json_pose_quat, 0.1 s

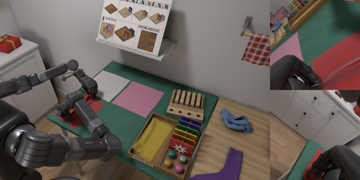R 345 62 35, 0 3 -100, -1 100 3, 18, tips 15 30 125, 21 63 126, 4 63 126, -12 63 122, -28 65 109. L 559 58 31, 0 -5 -100, 0 100 -5, 0, tips 14 -44 122, 21 -56 126, 4 -56 124, -12 -50 122, -28 -53 109. Base. Camera -120 -715 956, 63 40 -67, 52 -86 -3
{"right": {"position": [0.345, 0.062, 0.035], "rotation": [0.001, 0.004, -1.000, -0.017], "gripper": 0.018, "thumb": [0.015, 0.030, 0.125], "index": [0.021, 0.063, 0.126], "middle": [0.004, 0.063, 0.126], "ring": [-0.012, 0.063, 0.122], "little": [-0.028, 0.065, 0.109]}, "left": {"position": [0.559, 0.058, 0.031], "rotation": [0.001, -0.001, 1.000, -0.027], "gripper": 0.000, "thumb": [0.014, -0.044, 0.122], "index": [0.021, -0.056, 0.126], "middle": [0.004, -0.056, 0.124], "ring": [-0.012, -0.050, 0.122], "little": [-0.028, -0.053, 0.109]}, "base": [0.000, 0.000, 0.000]}

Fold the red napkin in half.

{"right": {"position": [0.345, 0.062, 0.033], "gripper": 0.037, "thumb": [0.015, 0.019, 0.125], "index": [0.021, 0.074, 0.126], "middle": [0.004, 0.074, 0.125], "ring": [-0.012, 0.075, 0.121], "little": [-0.028, 0.076, 0.109]}, "left": {"thumb": [0.017, -0.058, 0.116], "index": [0.020, -0.044, 0.121], "middle": [0.004, -0.052, 0.123]}}
